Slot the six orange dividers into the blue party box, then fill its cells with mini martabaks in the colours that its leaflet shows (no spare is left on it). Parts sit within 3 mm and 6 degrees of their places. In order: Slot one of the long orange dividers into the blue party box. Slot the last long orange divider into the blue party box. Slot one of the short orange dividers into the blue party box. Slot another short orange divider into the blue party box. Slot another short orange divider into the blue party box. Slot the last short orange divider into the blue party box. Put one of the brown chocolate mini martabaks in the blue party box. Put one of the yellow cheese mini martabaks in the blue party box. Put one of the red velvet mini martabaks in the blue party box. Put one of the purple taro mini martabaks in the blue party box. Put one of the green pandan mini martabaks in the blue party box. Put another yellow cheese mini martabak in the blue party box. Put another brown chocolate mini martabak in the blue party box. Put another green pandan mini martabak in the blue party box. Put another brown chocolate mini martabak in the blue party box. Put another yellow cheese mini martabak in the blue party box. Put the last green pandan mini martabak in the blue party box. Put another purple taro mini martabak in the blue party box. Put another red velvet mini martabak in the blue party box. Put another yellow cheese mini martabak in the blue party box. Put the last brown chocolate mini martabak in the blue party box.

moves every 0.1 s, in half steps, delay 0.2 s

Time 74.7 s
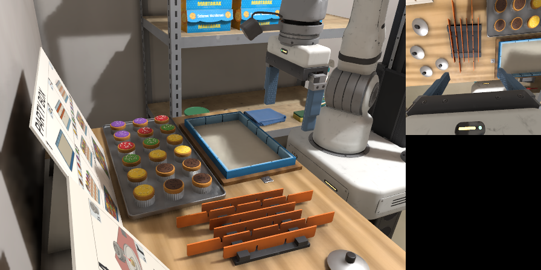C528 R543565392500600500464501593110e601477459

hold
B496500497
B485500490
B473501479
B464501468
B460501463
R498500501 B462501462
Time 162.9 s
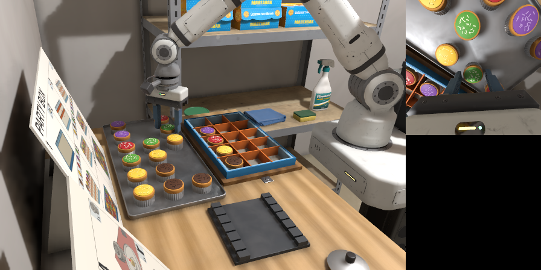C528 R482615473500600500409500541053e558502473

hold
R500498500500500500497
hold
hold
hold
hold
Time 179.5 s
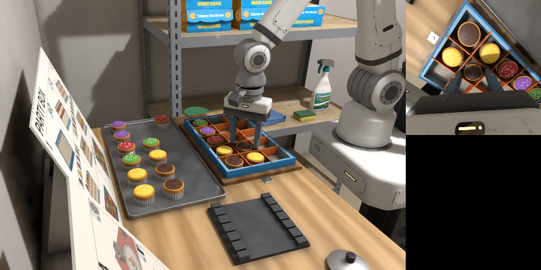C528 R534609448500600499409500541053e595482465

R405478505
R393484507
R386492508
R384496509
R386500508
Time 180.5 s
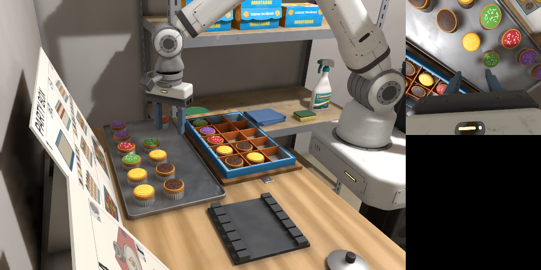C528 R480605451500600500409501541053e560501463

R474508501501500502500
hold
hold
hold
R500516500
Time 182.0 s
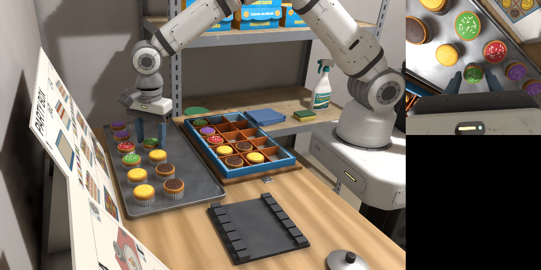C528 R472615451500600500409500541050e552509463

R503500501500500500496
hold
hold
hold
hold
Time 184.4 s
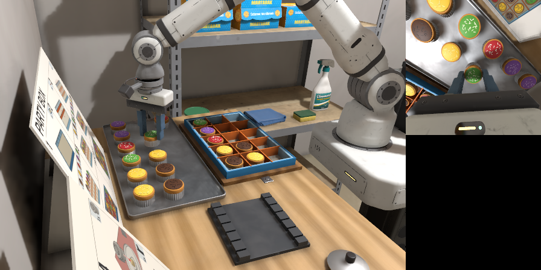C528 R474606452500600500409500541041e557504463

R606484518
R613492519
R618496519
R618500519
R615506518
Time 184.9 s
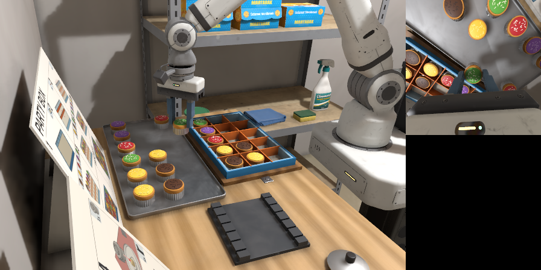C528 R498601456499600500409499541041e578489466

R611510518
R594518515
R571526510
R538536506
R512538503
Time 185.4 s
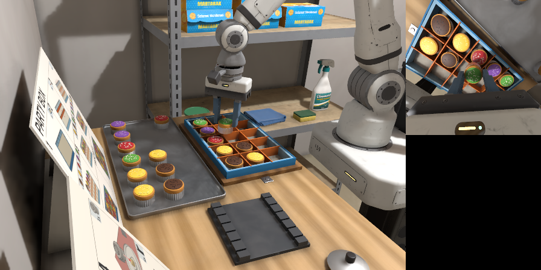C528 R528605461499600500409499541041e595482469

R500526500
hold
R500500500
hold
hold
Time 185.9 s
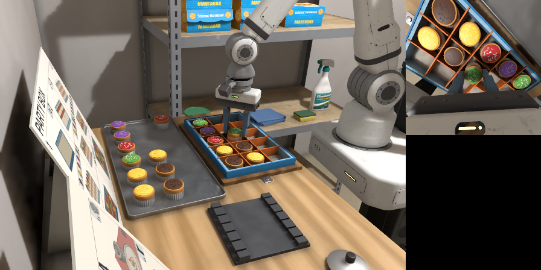C528 R529610461500600500409500541041e592483469

hold
hold
R500506500
R500512500
R500512500
R500506500500500500512
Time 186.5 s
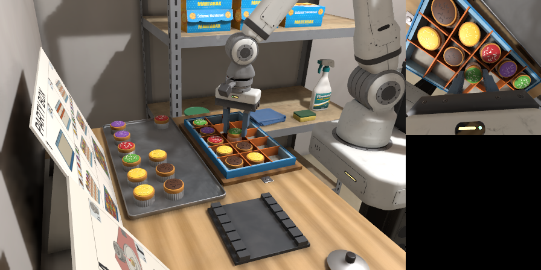C528 R529612461500600500409500541041e591483468

hold
hold
hold
R500496500
R499484498
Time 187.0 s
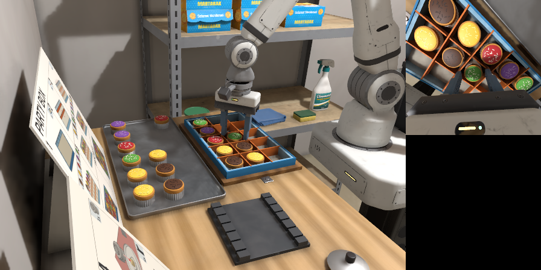C528 R529613461500600500409500541053e590483468

R493470495
R475464476
R452468454
R432478437
R422484429
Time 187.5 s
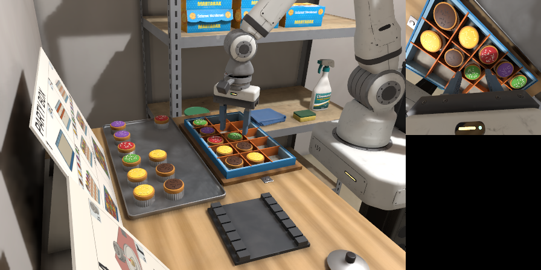C528 R526606458500600500409500541053e591483467

R417490424
R416494422
R416500422
R417504424
R421508427
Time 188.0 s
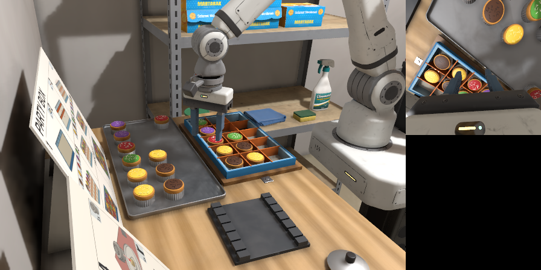C528 R505603438500600500409500541053e576491458

R426510433
R444514447
R463514464
R482508482
R493502495
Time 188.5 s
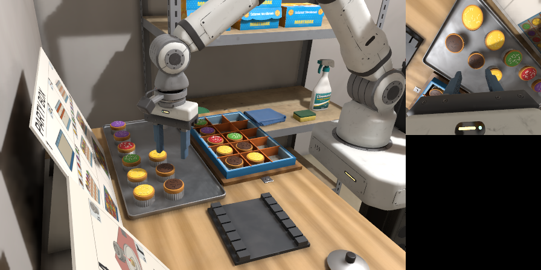C528 R487606421500600500409500541053e562502449

hold
hold
R499516503
R497532504
R498538501
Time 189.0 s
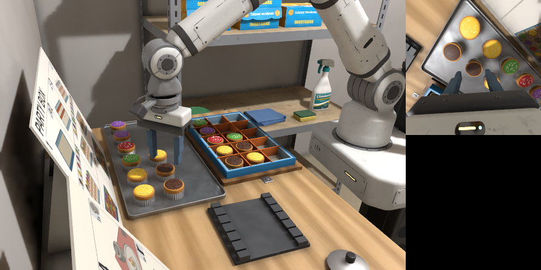C528 R485607420500600500409500541053e561504449

R500530500
R502518499
hold
R500500500
R500498500500500500489
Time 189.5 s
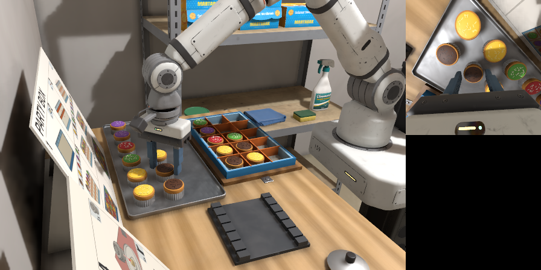C528 R485615420500600500409500541053e558506448

hold
hold
hold
hold
hold
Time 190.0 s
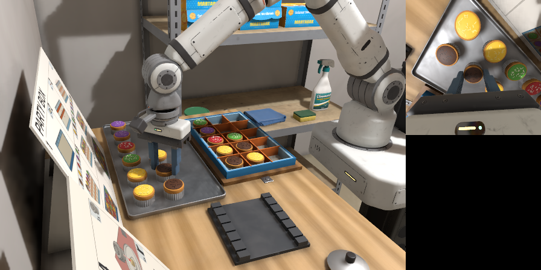C528 R485614420500600500409500541042e558506448

hold
R500500500500500500497
R501500502500500500490
R501500502500500500490
R500500500500500500490
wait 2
R500500500500500500505
hold
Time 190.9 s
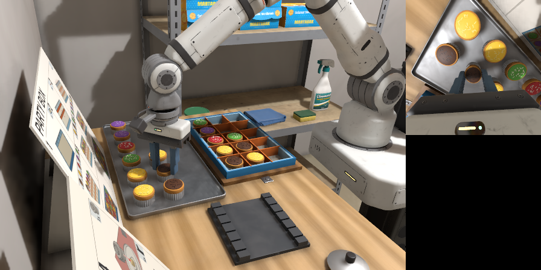C528 R485614420500600500409500541036e558506448

hold
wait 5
R500480500
R501460502
R505448506
R512450516
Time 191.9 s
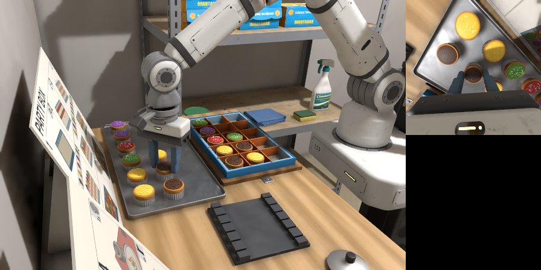C528 R484611420500600500409500541042e560505448

R530460539
R549474565
R562484583
R565490591
R568494592
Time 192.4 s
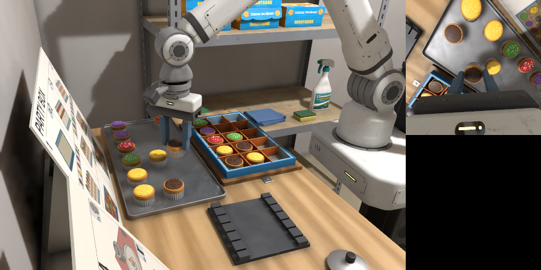C528 R494602433500600500409500541042e570495456

R569496593
R569500593
R568504592
R566508592
R565510589
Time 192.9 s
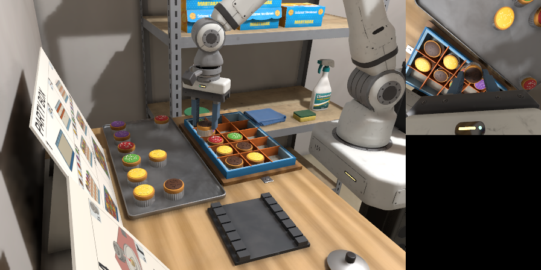C528 R512601457500600500409500541042e585485467

R555518573
R539526554
R521534530
R507536510
R500524500
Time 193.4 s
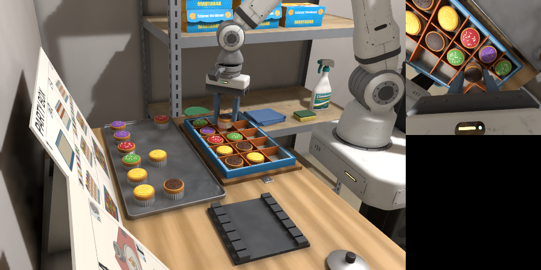C528 R524607475500600500409500541042e591483473

R500510500
hold
hold
R500506500
R500514500
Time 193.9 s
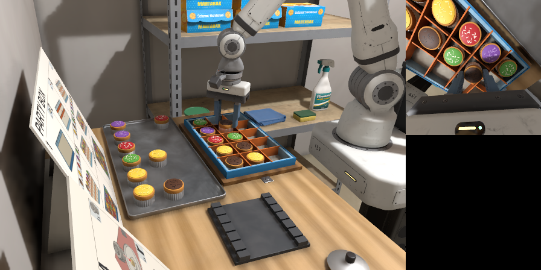C528 R524610475500600500409500541042e588484473

R500512500
R500506500500500500511
hold
hold
hold
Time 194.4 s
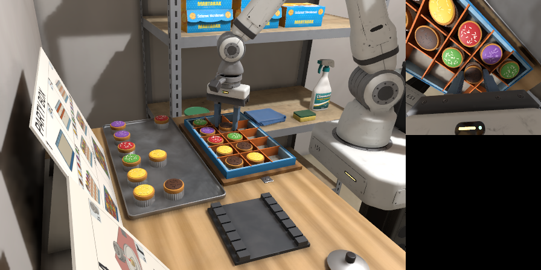C528 R524613475500600500409500541045e586485473

R500496500
R497482499
R493468495
R474464477
R452468459
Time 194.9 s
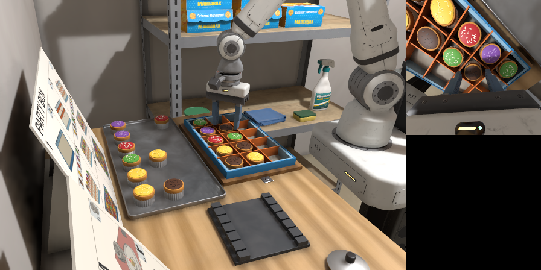C528 R523609474500600500409500541053e589484473

R430478442
R419484432
R415492428
R414496426
R414500426
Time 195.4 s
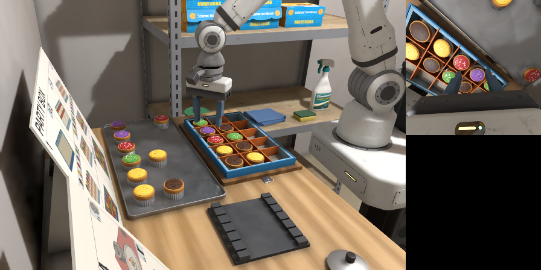C528 R505604459500600500409500541053e579488467

R416502427
R418508430
R425510436
R441514451
R461514465
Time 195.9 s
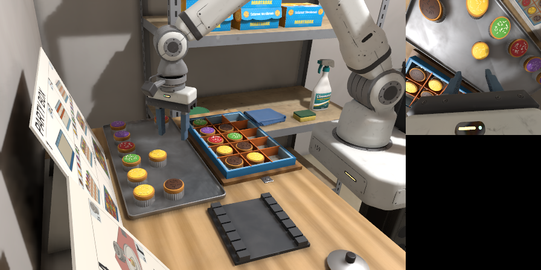C528 R484605440501600500409500541053e563500458

R481508483
hold
hold
hold
R499516503
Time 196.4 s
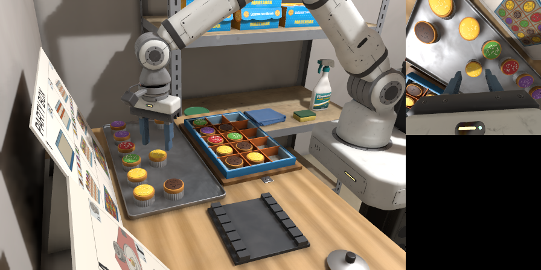C528 R479607435500600500409500541053e558504456

R499532503
R501538502
R503532501
R501518502
R500506500
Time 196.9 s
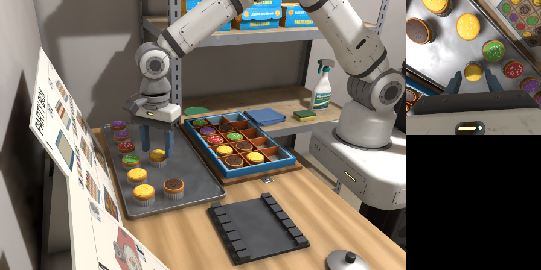C528 R479614436500600500409500541053e556506455

hold
R500500500500500500489
hold
hold
hold
hold
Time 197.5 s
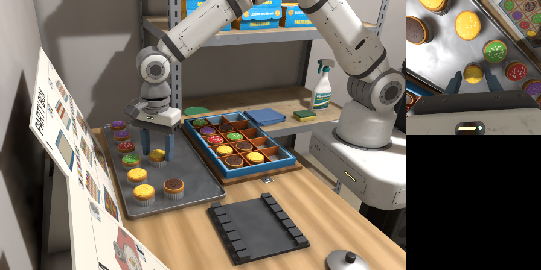C528 R478615436500600500409500541045e555507455

R500498500501500502497
hold
hold
hold
hold
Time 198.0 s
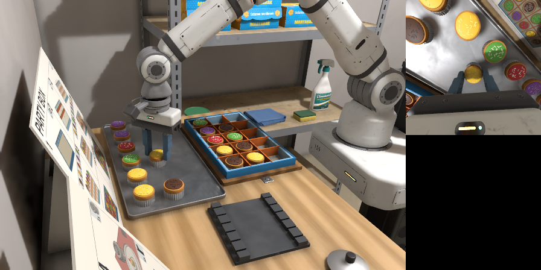C528 R478614436500600500409499541041e556507455

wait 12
R500480500
R501462502
R505448506
R514450515
R530460539
R550474563
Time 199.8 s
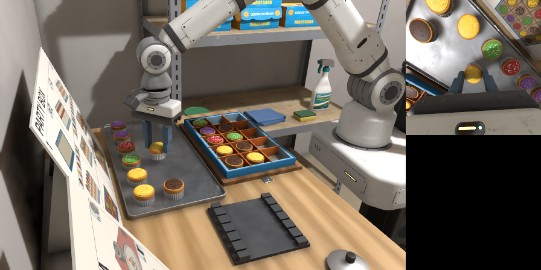C528 R480605437499600500409499541041e560502457

R563486581
R568490587
R571494588
R571496588
R571500588
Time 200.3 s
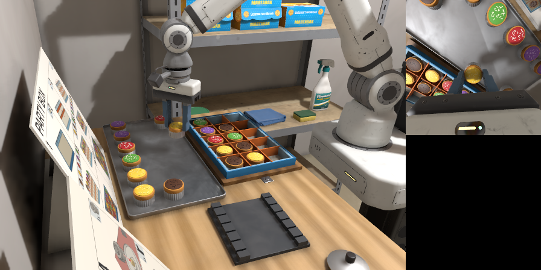C528 R493601455499600500409499541041e573491467

R569504589499500498500
R569508589
R567512585
R555518569
R540524552
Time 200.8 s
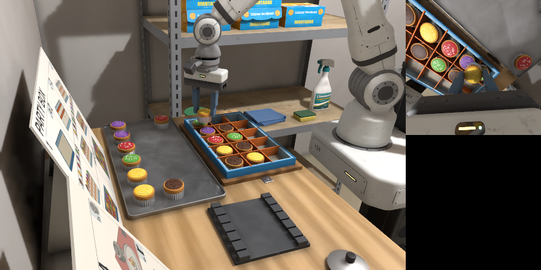C528 R512602479499600499409500541041e586485476

R520534528
R507538510
R500526500
hold
hold
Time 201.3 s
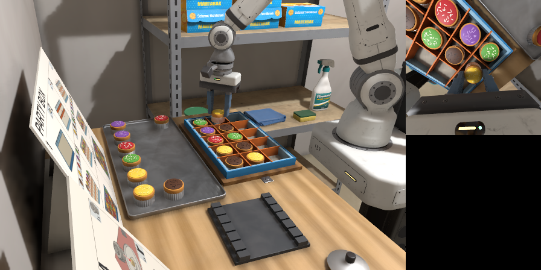C528 R519610488500600500409500541041e584486479

hold
hold
R500508500
R500514500
R500512500
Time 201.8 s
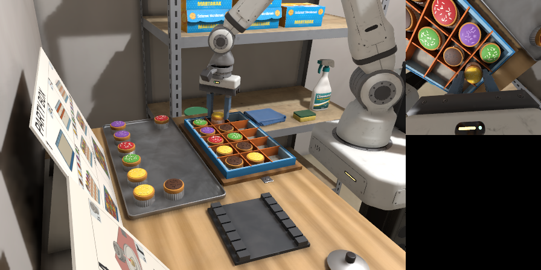C528 R519611488500600500409500541041e584486479

R500504500500500500512
hold
R500500500
hold
R500498500
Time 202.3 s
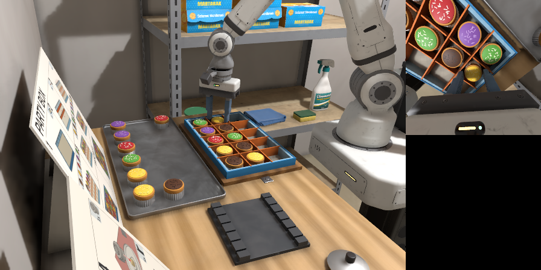C528 R519613488500600500409500541053e583486479

R499484498
R495470494
R477466475
R457472456
R439480438
